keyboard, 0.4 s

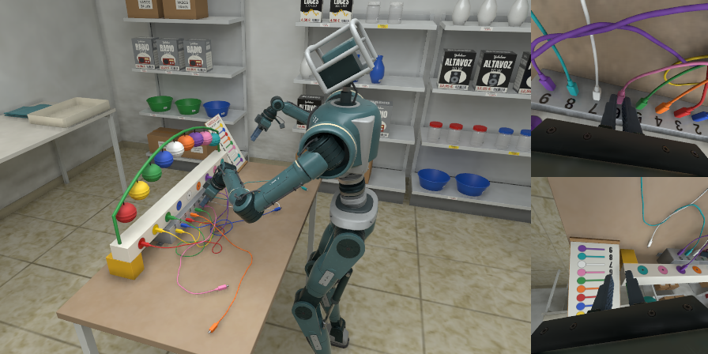R -64 686 1755, -56 82 -4, 7 0 -100, 22. L -270 837 1376, -54 82 17, -29 1 -96, 11. Base. Camera 890, 0 46 89, 100 1 0

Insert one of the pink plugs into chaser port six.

L> a9 w3 x11
